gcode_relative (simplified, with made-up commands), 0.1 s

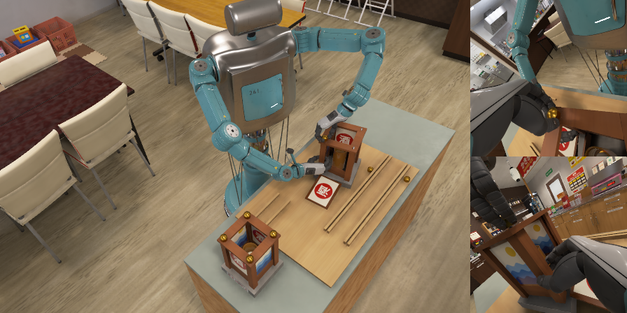R 433 121 932, -56 75 -34, 80 60 -1, 18, tips 15 30 124, 21 62 125, 4 64 126. L 428 129 1056, 0 1 -100, 17 99 1, 17, tips 14 -32 124, 23 -65 125, 6 -63 125. Base. Camera 1279 -565 2101, -65 22 -73, 42 90 -10

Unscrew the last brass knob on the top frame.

T1 G91 G1 X0.0 Y0.0 Z0.0 A0.0 B0.0 C0.0 S3.3
T2 G91 G1 X0.0 Y0.0 Z0.0 A-0.1 B0.1 C4.9 S2.0
T2 M100 (thumb) 0.1 1.4 0.6
T2 M100 (index) 0.5 -1.7 0.2
